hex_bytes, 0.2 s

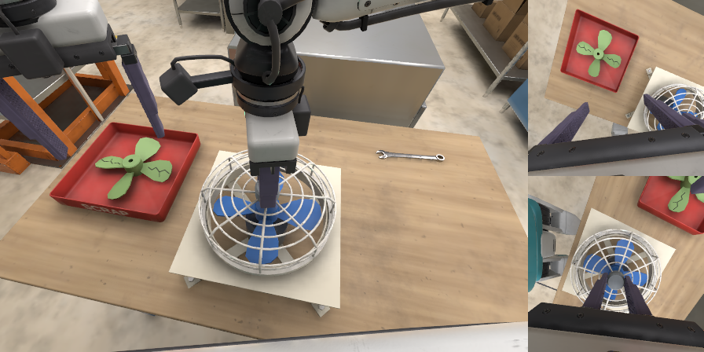R 4 319 216, 0 100 0, -9 0 100, 39. L -230 254 262, 0 100 0, 95 0 33, 128. Base. Head -4 53. Camera 491, 0 80 60, 100 0 0

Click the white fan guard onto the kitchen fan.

8007FD840800800800D1080080080080080080000C800800800800800
